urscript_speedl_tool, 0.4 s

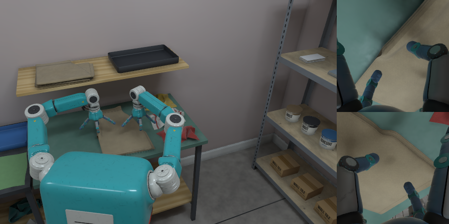R -165 978 1342, -1 100 -1, 23 -1 -97, 59, tips 0 -36 124, 90 0 114, 0 36 124, -97 0 108. L -406 987 1333, 1 100 3, -24 -3 97, 59, tips 0 36 123, 96 0 109, 0 -36 123, -96 0 109. Base. Camera 1858, 0 55 83, 100 0 0

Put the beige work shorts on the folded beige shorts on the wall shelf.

speedl(in_tool([-0.004, -0.007, 0.002, 0.03, 0.00, -0.09]), a=5) # right
rq_move(135) # right
set_thumb([0.000, 0.000, 0.000]) # right
set_index([0.000, 0.000, 0.000]) # right
set_middle([0.000, 0.000, 0.000]) # right
set_ring([0.000, 0.000, 0.000]) # right
speedl(in_tool([0.009, -0.017, 0.000, 0.06, 0.02, -0.08]), a=5) # left
rq_move(135) # left
set_thumb([0.000, 0.000, 0.000]) # left
set_index([0.000, 0.000, 0.000]) # left
set_middle([0.000, 0.000, 0.000]) # left
set_ring([0.000, 0.000, 0.000]) # left
set_base([0.000, 0.000, 0.000])
